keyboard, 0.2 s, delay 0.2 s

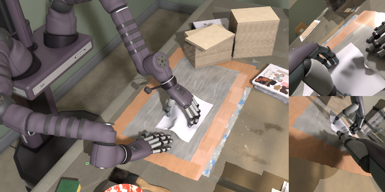R -62 988 759, 20 97 17, 74 -26 62, 32, tips 61 118 83, 28 160 110, 4 171 116, -19 161 111, -41 133 100. L 82 934 917, 1 100 0, -82 1 58, 85, tips 15 8 140, 21 -91 140, 4 -93 140, -12 -87 136, -27 -89 120. Camera 1748, -4 66 75, 100 6 0

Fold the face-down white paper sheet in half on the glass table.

R> d3 f6 w14 i1 e6 l2 x1 L> x2 ring 0 1 0
